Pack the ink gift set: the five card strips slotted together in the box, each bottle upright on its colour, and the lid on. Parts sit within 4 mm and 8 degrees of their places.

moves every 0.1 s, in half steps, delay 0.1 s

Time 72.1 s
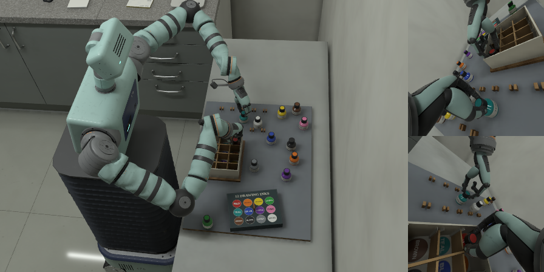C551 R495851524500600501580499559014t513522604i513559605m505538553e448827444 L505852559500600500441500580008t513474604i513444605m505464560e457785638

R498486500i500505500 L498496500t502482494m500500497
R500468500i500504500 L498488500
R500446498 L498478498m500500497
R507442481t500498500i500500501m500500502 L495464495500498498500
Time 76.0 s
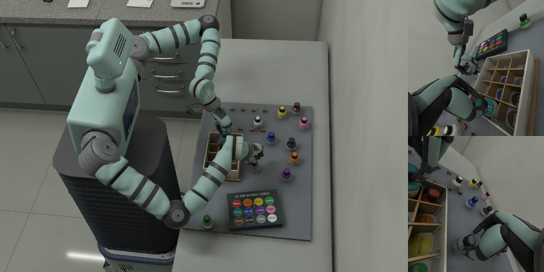C551 R511851499500600500580500560019t512517605i512562605m505536562e444825433 L485845527501600500422500563008t514474604i514445605m505463553e474787615

R498498500 L498522500
L498514500
L498506500
L498502500
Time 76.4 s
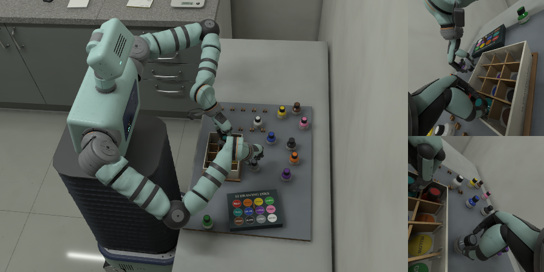C551 R511852499500600500580500560019t512517605i512562605m505536562e444825433 L485851527501600500422500563008t514474604i514445605m505463553e474792615

hold
hold
Rt500505500i500497500 Lt502486496i501514496
Rt500507500i500494500 Lt501495499i500505499
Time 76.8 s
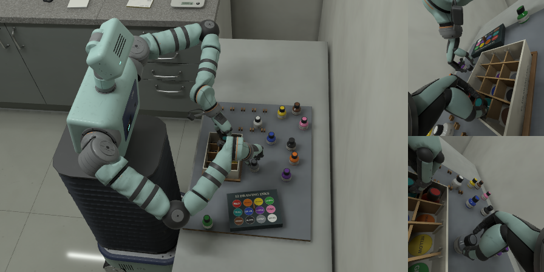C551 R511852499500600500580500560019t512517605i512562605m505536562e444825433 L485851527501600500422500563008t514474604i514445605m505463553e474792615

Lt500501500i500499500
Rt500506500i500494500 Lt500501500i500499500
Rt500505500i500494500 Lt500502500i501498500
Rt501504499i501496499 Lt500502500i500498500
Rt501511497i502489497m500500498 Lt500503500
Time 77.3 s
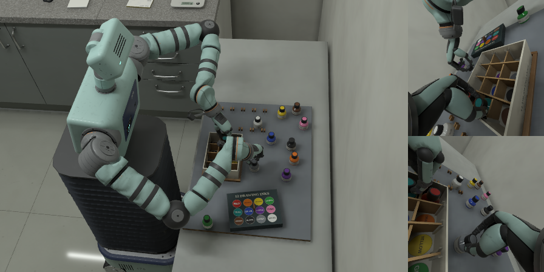C551 R511852499500600500580500560010t512523605i512556606m505536562e444825433 L485851527501600500422500563011t514476604i514443605m505463553e474792615

Rt502518494i503483494m500500497 Li500499500
Rt502520493i503482493 L498496498t500503500i500501500
Rt502520493i503480493m500500497 L496488499
R498492498m500500497 L498474500t500503500m500500502
